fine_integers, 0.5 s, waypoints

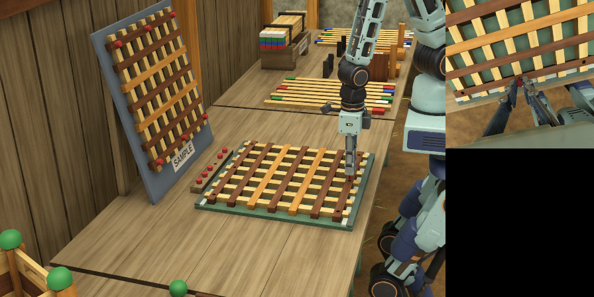R 240 178 78, 0 -1 -100, 0 -100 1, 16. Base. Camera 7 1740 873, 34 -84 -42, -94 -35 -6
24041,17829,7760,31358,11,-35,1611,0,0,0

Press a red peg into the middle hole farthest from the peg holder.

24228,17899,6360,31366,98,-116,810,4,10,0
